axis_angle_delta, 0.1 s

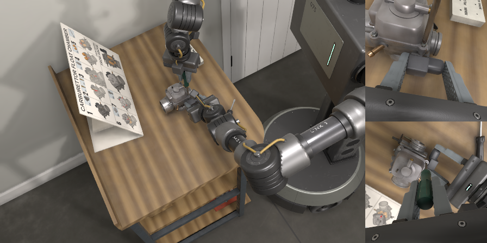R 538 -100 973, 0 -1 -100, -82 58 0, 18. L 523 -86 834, 20 -79 -58, -97 -24 0, 50. Base. Camera 623 654 1989, -3 -50 -86, -96 26 -12

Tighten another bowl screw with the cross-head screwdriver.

right position: 0.1 0.0 -0.2; rotation: 0.02 -0.02 -1.00 24.7; gripper: 0.8
left position: 0.0 0.0 0.0; rotation: 0.24 -0.97 -0.04 0.2; gripper: 4.1
base: 0.0 0.0 0.0
